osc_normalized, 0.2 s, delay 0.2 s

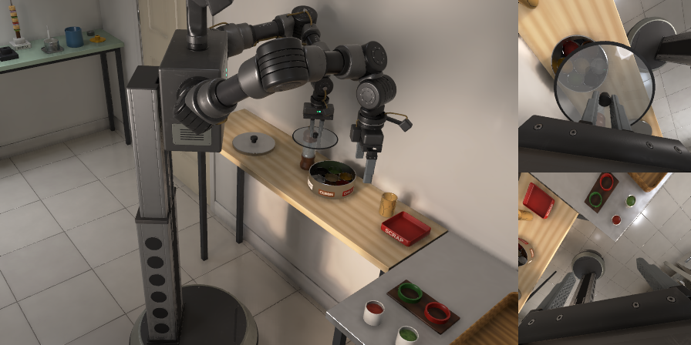R 516 -396 477, 0 0 -100, 0 -100 0, 110. L 470 217 235, -1 0 -100, -100 2 1, 20. Base. Camera 217 -1538 1185, 2 84 -54, 100 0 4

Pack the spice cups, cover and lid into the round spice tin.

[0.000, 0.000, 0.000, 0.000, 0.000, 0.000, -1.00, 0.069, -0.010, -0.278, 0.000, 0.000, 0.000, 0.83, 0.000, 0.000, 0.000]
